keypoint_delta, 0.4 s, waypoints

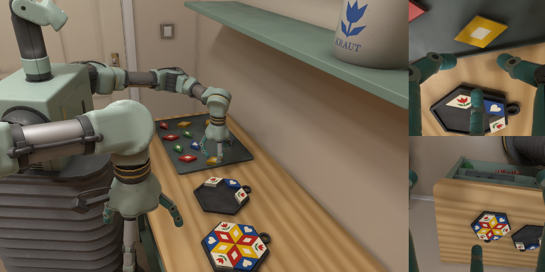R -106 465 403, 0 100 0, 2 0 100, 142, tips 0 -82 147, 71 41 147, -71 41 147. L 73 683 999, 1 100 0, 76 -1 65, 56, tips 0 36 147, 31 -18 146, -31 -18 147. Base. Camera 749, 2 51 86, 100 -4 0

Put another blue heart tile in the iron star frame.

R500500501 L420510647514500485485500514t500500500i500500500m500500500 B500500500
